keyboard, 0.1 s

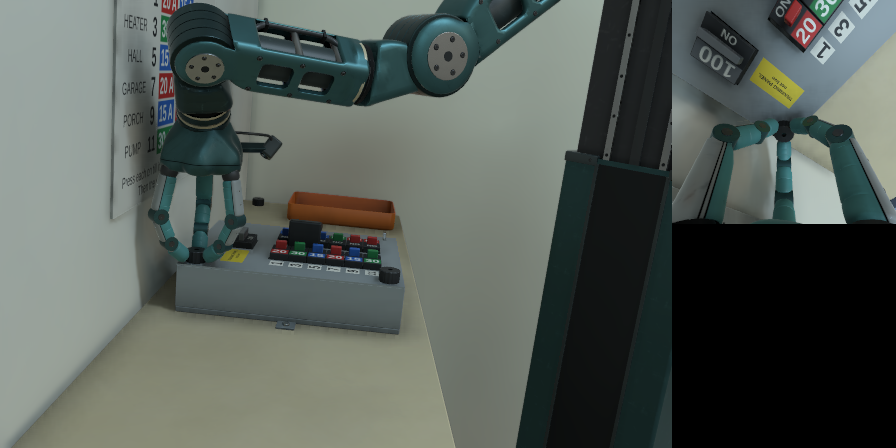R -143 223 765, 0 100 0, 10 0 -100, 19, tips 0 -16 151, 15 9 152, -17 10 153. Base. Camera 300, 2 23 97, 100 -10 0

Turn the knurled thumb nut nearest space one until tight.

> thumb 0 -2 0 index 1 1 1
